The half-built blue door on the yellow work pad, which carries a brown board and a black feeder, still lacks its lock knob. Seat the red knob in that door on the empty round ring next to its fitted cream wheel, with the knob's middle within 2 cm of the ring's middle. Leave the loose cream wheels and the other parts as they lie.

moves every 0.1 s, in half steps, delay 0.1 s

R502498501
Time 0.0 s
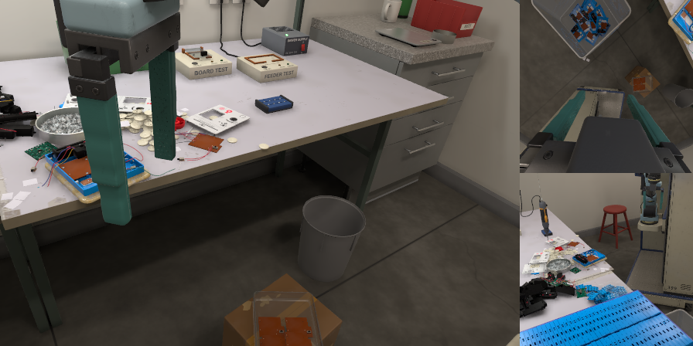C535 R482553310501600500517500598080e569514312

R500500506
R498504516
R496508535501502503500e505498521
R493514555502502507500e508496531
R488518574501502509500e511496529
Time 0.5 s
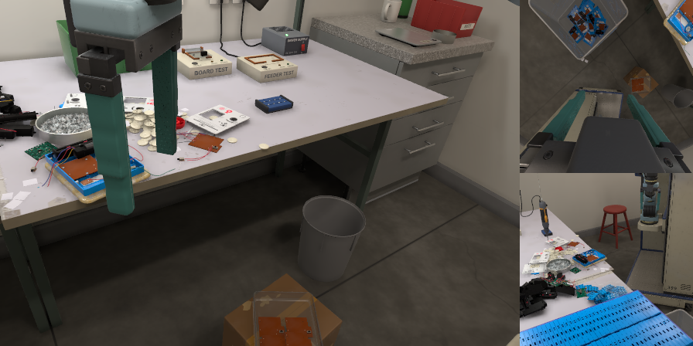C535 R481555318498600501518500598080e570513316

R485522590503502510500
R484524598504504512500
R485524601503504514500
R483522600505504517500
R483522600505506517500
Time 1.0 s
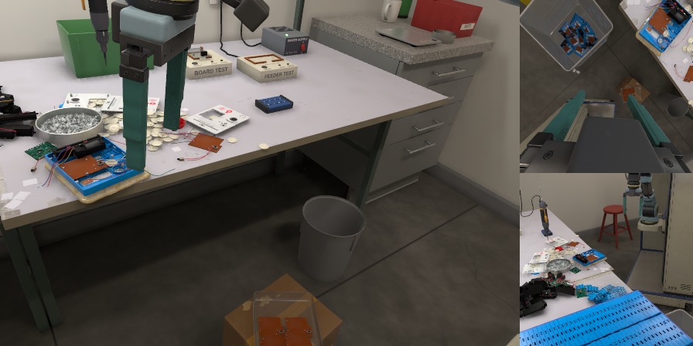C535 R477561342488599503521499598080e572513323

R483520600505506517500
R482520602507504517500
R483522600507504517500
R483520600505506517500
R480520601504506518500
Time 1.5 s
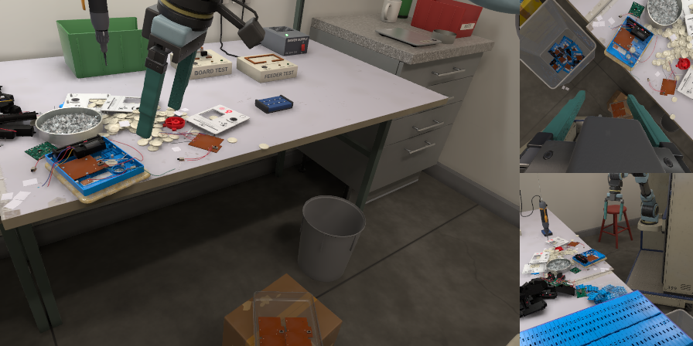C535 R471568372472596509526499596080e573514333

R482520602506506519472
R483518600506506519500
R483520600507504517500
R483520600507504517500
R483520600505506517500
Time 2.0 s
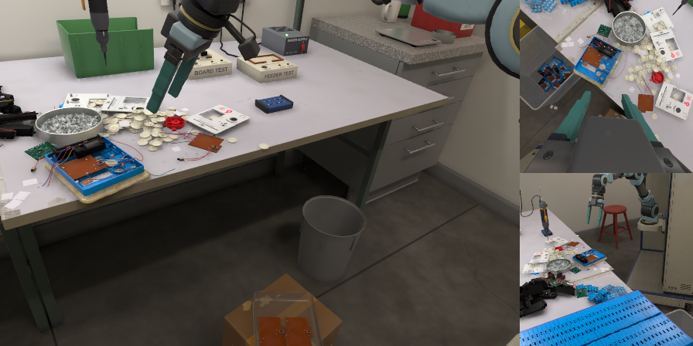C535 R466574401457589515531499595052e571519345

R485520601505506517500
R484522598505504515500
R484524598504504512500
R484526598502504511500
R486528593502502511500
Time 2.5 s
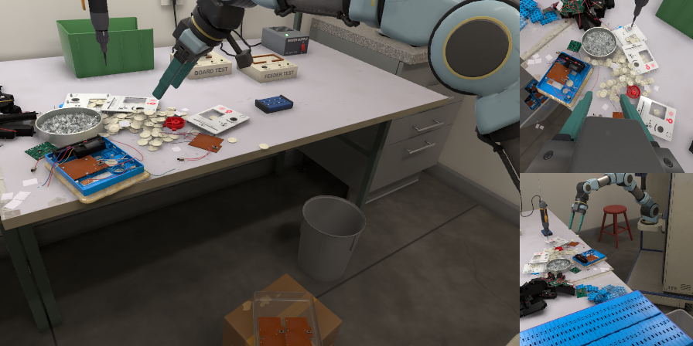C535 R462581428447582520535500594052e566531360

R488530585504502508500
R491530573502502505500
R492528557
R495520538
R496512522
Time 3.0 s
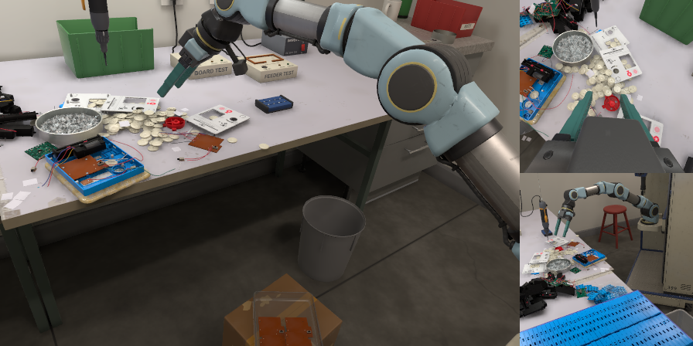C535 R459589446444580521536500593052e561548373

R500506513
hold
hold
hold
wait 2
R501494498
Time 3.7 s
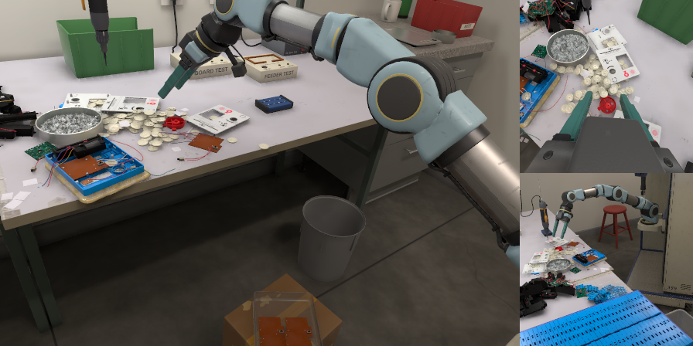C535 R459590448444580522536500593052e560551374

hold
hold
hold
R502508501
R505520504
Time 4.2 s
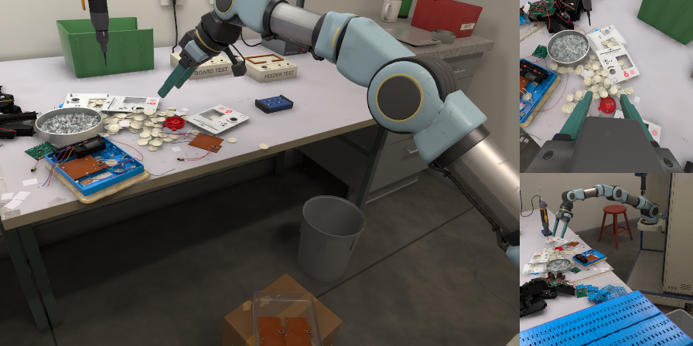C535 R459590448444580522536500593052e560551374

R508536507
R508548507
R504548506
R503544503
R502538501
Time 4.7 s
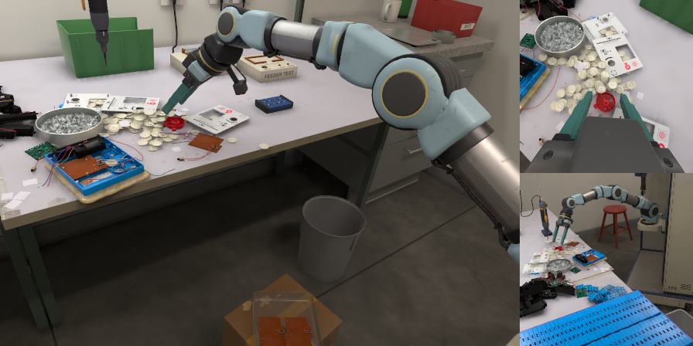C535 R460603450444580522536500593052e562550375

R501532498
R501526498
R502518501
R502512501
R501506498
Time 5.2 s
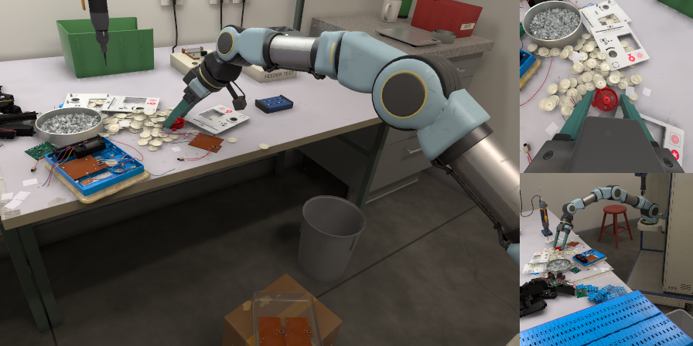C535 R460610450444580522536500593052e562551376

hold
R500498500
R500498500500500500496
hold
R503498499500500500496
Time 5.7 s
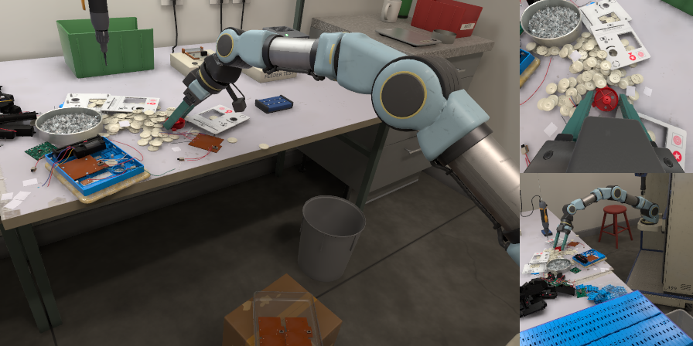C535 R460610450444580522536500593048e562551376

hold
R500498500500500500496
hold
R500498500500500500496
hold
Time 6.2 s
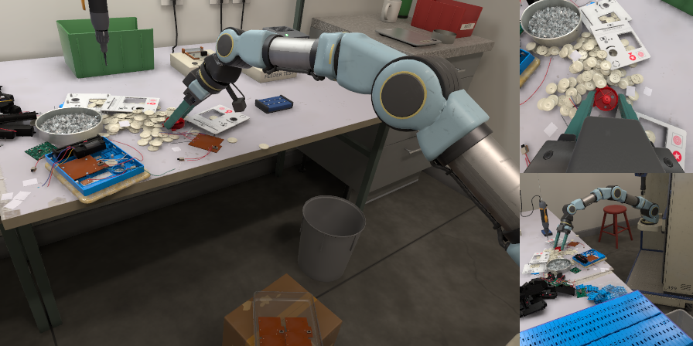C535 R460610450444580522536500593044e562551376

hold
hold
R503488499
R505478498500502500500
R513482494500514500500
R521494488500524500500
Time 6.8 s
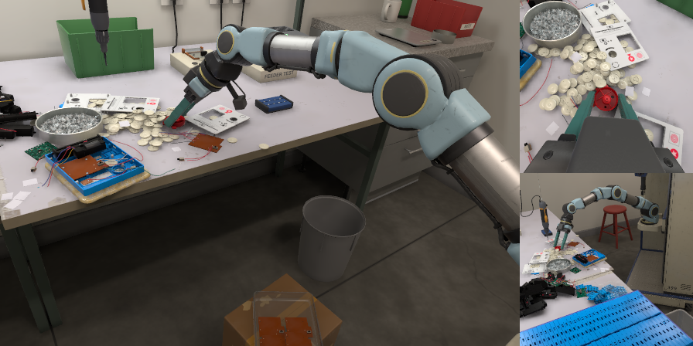C535 R461608450444580523538500592044e563548374

R524494487500522500500
R524492487500516500500
R520480486
R514466484501502498500
R503452474
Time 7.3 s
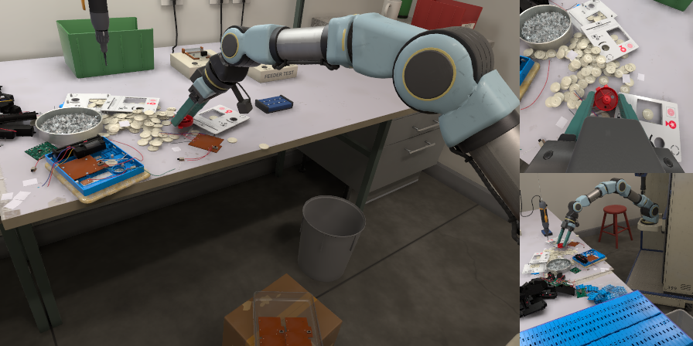C535 R467605446448580531551500586044e566537366

R492446457500498500500
R478450437500496500500
R467460420500494500500
R459472413500492500500
R458482410500490500500
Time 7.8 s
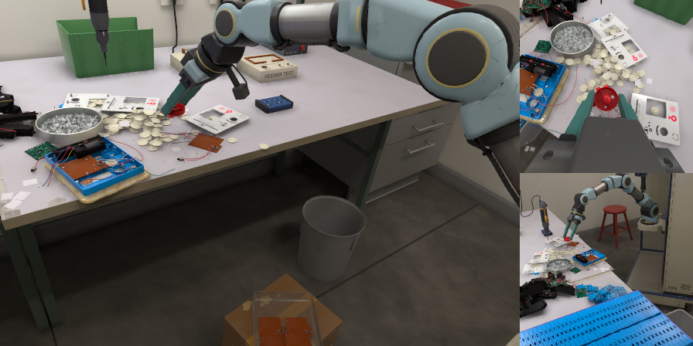C535 R461593430447580529549500587044e565529356

R456492410500492500500
R456498410500492500500
R459504413500492500500
R464508423500494500500
R472510437497494501500
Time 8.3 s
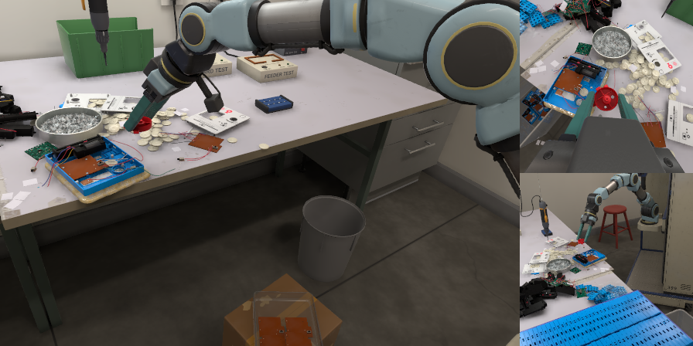C535 R449592406445580525542499591044e561527345

R479510452
R486506467500498500500
R492504480
hold
R501498498
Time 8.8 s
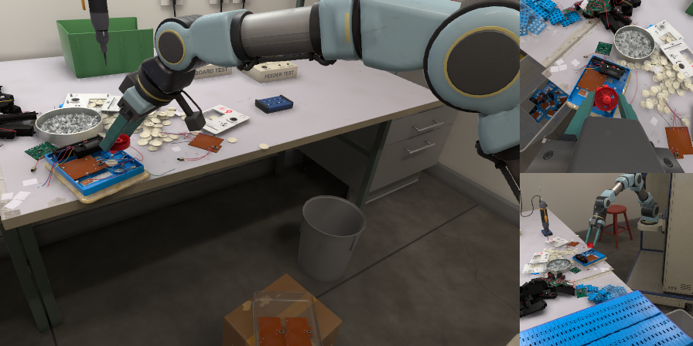C535 R445595396445580524539500592044e559527342

hold
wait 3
R502498501
R503500503
hold
hold
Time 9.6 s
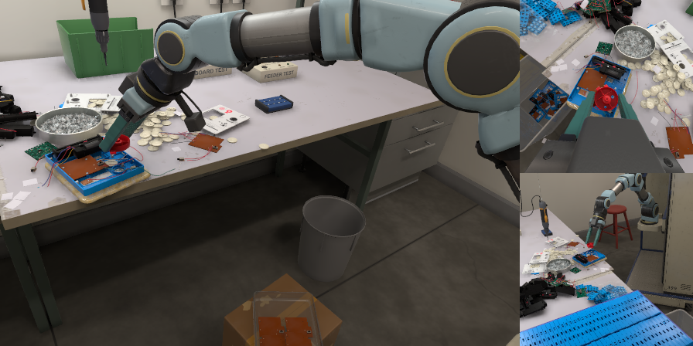C535 R445595396445580524539500592044e559527342

hold
R501504496
R502514494
R503522492
R503526492
R502526494
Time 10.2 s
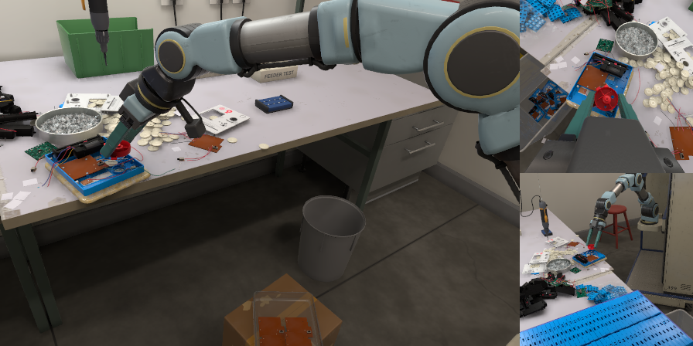C535 R445599395445580524539500592044e559527342

R501522498
R503518499
R503514499
R500508500
R500506500
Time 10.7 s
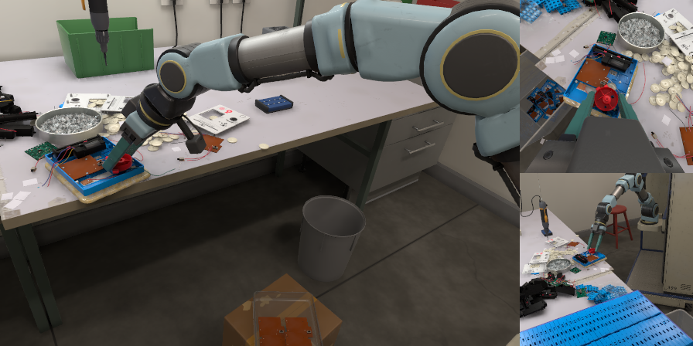C535 R445604394445580524539500592044e559527342

hold
hold
hold
hold
R502498501500500500510
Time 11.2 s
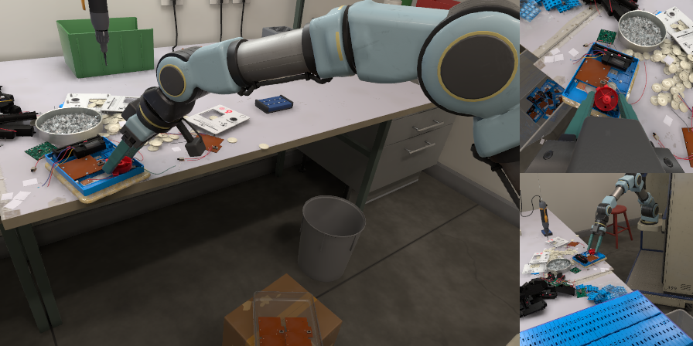C535 R445605394445580524539500592044e558528342

R502498501500500500508
hold
R501492498
R501482498
R503466499
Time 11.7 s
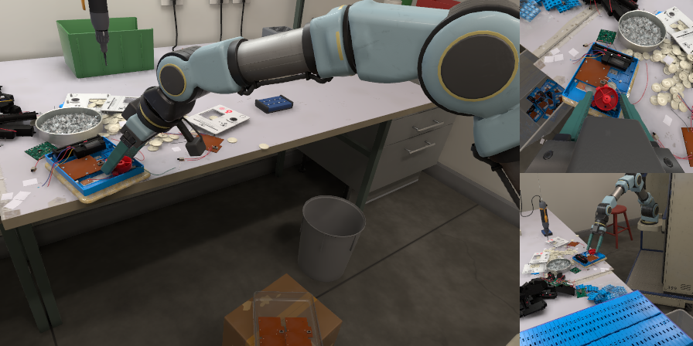C535 R445604394445580524539500592052e559527342

R505450498
R513434494
R520422490500500500513
R527426489
R528440487
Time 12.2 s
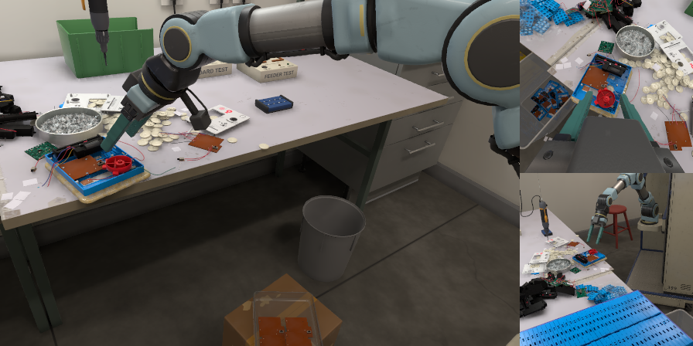C535 R449588393445580524539500592057e565521339

R523460489
R516474491
R510488495
hold
hold
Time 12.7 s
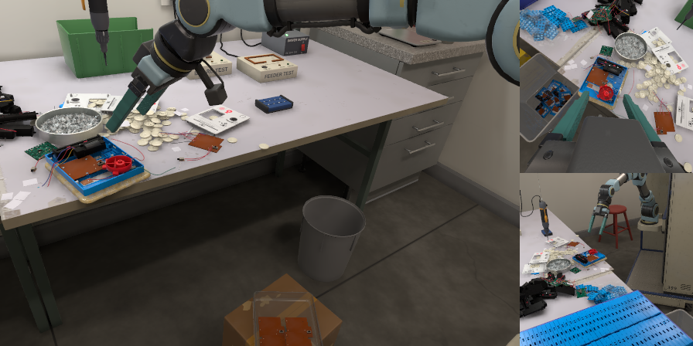C535 R453580391445580524539500592065e569518337

hold
hold
hold
hold
hold
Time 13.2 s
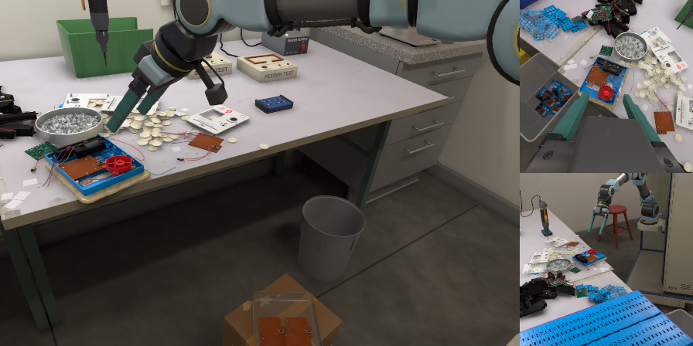C535 R453580391445580524539500592065e569518337

hold
hold
hold
hold
hold
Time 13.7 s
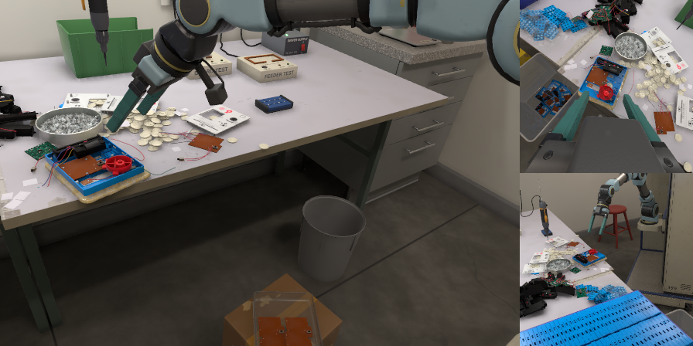C535 R453580391445580524539500592065e569518337

done
